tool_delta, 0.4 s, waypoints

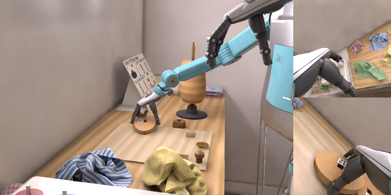R 4 472 1474, 0 99 -10, -100 0 5, 72, tips 15 -12 123, 15 106 123, 6 44 74. L 188 86 693, 0 100 0, 99 0 13, 96, tips 15 12 123, 21 -106 124, 4 -106 125. Base. Camera 1289, 1 24 97, 100 -2 0

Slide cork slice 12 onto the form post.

R500500500500500500483t500510501i500489502m500500500 B500500500
